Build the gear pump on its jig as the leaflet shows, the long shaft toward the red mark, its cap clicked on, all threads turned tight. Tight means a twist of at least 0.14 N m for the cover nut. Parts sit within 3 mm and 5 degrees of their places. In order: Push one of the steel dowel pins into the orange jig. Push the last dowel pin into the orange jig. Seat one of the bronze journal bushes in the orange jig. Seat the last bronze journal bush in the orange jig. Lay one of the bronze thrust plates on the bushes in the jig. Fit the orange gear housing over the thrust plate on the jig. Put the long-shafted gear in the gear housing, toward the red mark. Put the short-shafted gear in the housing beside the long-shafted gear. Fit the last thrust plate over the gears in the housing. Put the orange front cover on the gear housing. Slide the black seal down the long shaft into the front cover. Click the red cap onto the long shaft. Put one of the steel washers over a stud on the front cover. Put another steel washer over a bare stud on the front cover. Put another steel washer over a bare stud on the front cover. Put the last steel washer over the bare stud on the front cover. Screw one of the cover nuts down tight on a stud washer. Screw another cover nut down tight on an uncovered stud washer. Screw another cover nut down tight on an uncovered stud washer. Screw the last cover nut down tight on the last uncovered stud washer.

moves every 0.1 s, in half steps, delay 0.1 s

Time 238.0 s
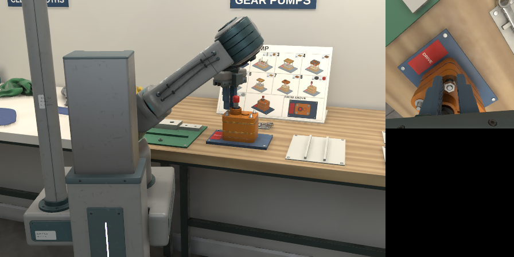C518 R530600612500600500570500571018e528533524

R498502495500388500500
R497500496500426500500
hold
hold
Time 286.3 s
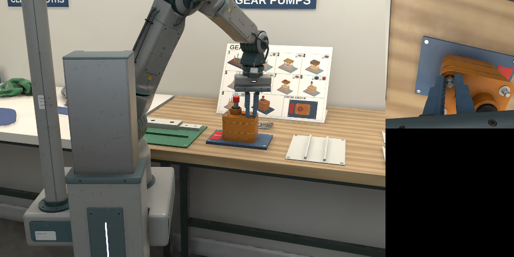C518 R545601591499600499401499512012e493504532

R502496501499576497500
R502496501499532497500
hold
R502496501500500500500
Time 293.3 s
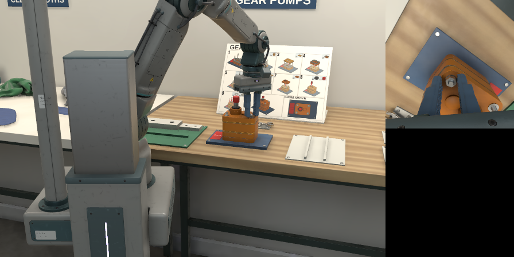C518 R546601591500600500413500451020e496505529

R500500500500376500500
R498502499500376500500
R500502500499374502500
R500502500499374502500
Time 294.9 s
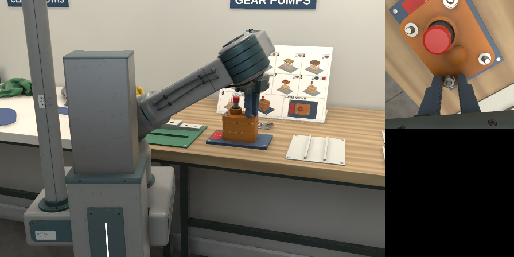C518 R546601591499600500566500575020e529541505

R498500499500382500500e522542499
R498500499502424501500
R500500500500468500500
hold
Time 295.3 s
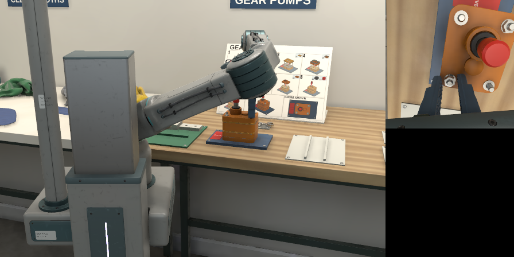C518 R546601591499600500505500600020e534549504

hold
hold
R498498499500550500480
R500500500500598500500
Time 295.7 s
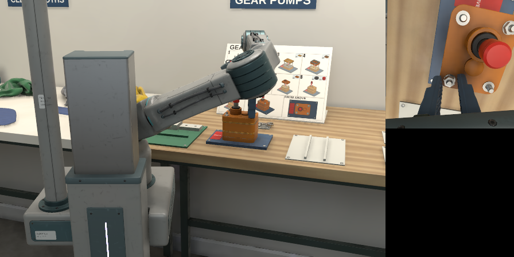C518 R546601591499600500506500600020e534550504

R500498500499624497500
R499498502498624499500
R499498502498626499500e464442510
R501498503500626500500
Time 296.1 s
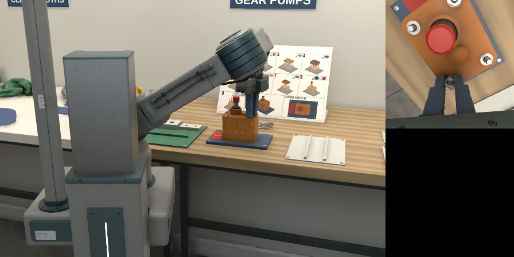C518 R546601591499600499579501562012e528539505

R501498503501626498500
R501498503499624497500
R503498504498624499500e457446526
R503498504500624500500
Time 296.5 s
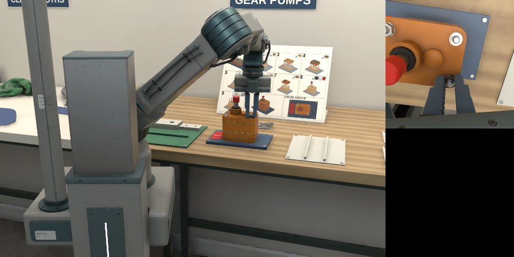C518 R545601591499600499598500479012e520527508

R503498504501626498500
R503498504499626497500
R504498502499626497500
R504496502499620497500
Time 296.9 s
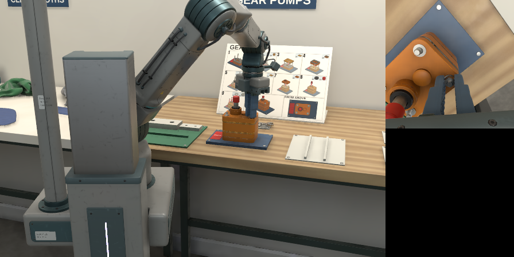C518 R545601591499600499547500412012e510517515

R504496502501592498500
R504496502501562498500
R504496502501546498500
R504496502499542497500
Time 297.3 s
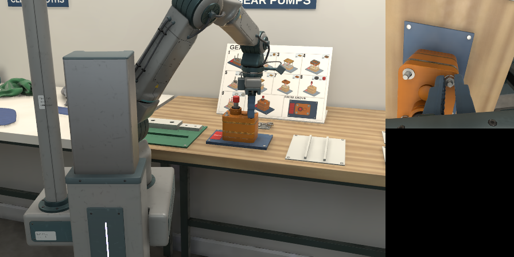C518 R545601591499600500490500401012e503510521

R504496502498540499500
R504496502500546500500
R504496502501572498500
R504496502499602497500
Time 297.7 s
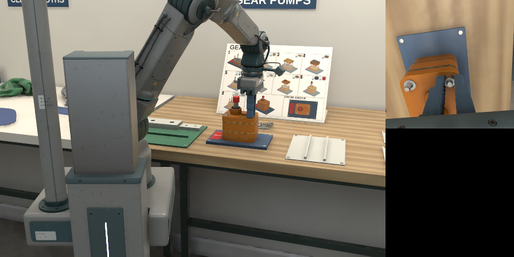C518 R545601591499600500458499409012e500508524

R504496502499620497500
R504496500498620499500
R500500500500490500500
hold
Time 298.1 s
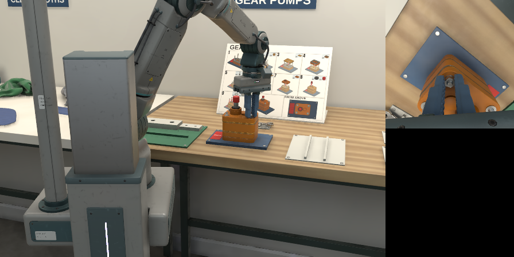C518 R545601591499600499408499462013e495505530

hold
hold
hold
R503498499500520500500
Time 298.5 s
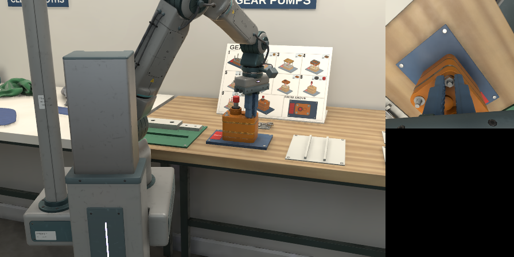C518 R545601591499600500422499437012e497506528

R503496499501538498500
R502496501501532498500
R502496501
hold
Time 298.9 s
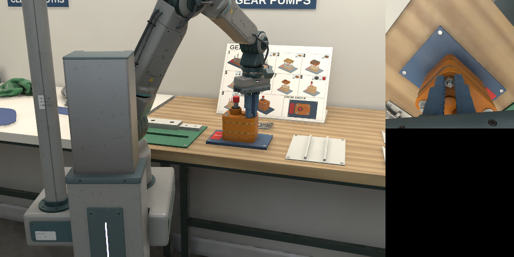C518 R545601591500600500413500451012e495505529

hold
R502496501500504500511
hold
hold
R500500500
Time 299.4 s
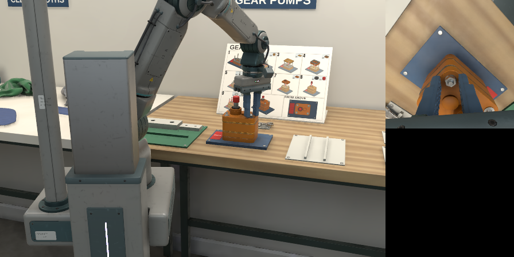C518 R546601591500600500412500452023e495505529

R500490500
R500474500
R497454501500498500500
R493440501
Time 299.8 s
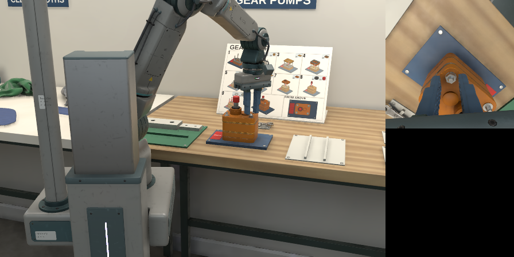C518 R546597591500600500412500452023e494504529

R483438503500492500500
R466446506500486500500e444478511
R442460510500478500500e428474517
R418474515500470500500
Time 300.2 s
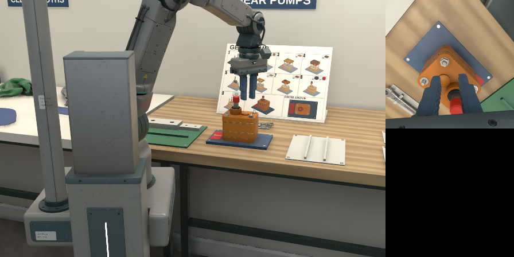C518 R541586592500600500416500446023e486501530

R400488515500462500500
R388504518500456500500
R380518521498454499500e334490590
R377528522498454499500e342506583
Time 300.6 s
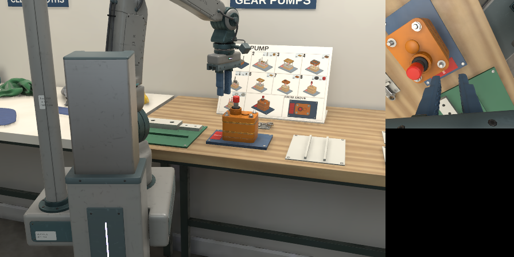C518 R521584595500600500433500426023e463495537

R378530520500452500500e366516545
R381536517501454503500e393518516
R381542519501454503500e416516496
R382546520499454502500e432514484
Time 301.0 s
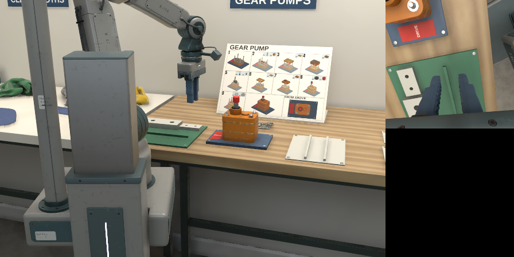C518 R496591598500600500460500408023e434498549

R383550518500454500500e447510475
R385554519500456500500e462508473
R392558518500458500500
R399560517499462502500
